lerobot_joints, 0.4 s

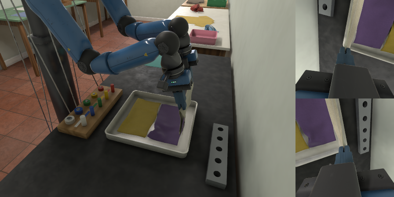R joints 5 29 88 1 -99 -94, 656 -262 180, 31 0 -95, 95 -1 31, 2. L joints -30 42 65 -9 -91 -62, 657 -79 180, 31 -1 -95, -95 1 -31, 3. Torso joints 714. Base. Camera 706 -819 594, -25 78 -58, 95 31 0
{"right_j1.pos": 5.2, "right_j2.pos": 29.3, "right_j3.pos": 87.9, "right_j4.pos": 1.4, "right_j5.pos": -99.4, "right_j6.pos": -94.4, "right_grip.pos": 2, "left_j1.pos": -30.1, "left_j2.pos": 42.2, "left_j3.pos": 64.9, "left_j4.pos": -8.7, "left_j5.pos": -91.0, "left_j6.pos": -61.9, "left_grip.pos": 3, "t1.pos": 714.3, "forward.pos": 0.0, "left.pos": 0.0, "turn_left.pos": 0.0}

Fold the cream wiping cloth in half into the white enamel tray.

{"right_j1.pos": 5.1, "right_j2.pos": 28.9, "right_j3.pos": 85.6, "right_j4.pos": 1.4, "right_j5.pos": -96.7, "right_j6.pos": -94.4, "right_grip.pos": 0, "left_j1.pos": -29.9, "left_j2.pos": 42.2, "left_j3.pos": 62.0, "left_j4.pos": -8.7, "left_j5.pos": -88.2, "left_j6.pos": -61.3, "left_grip.pos": 5, "t1.pos": 714.3, "forward.pos": 0.0, "left.pos": 0.1, "turn_left.pos": 0.0}
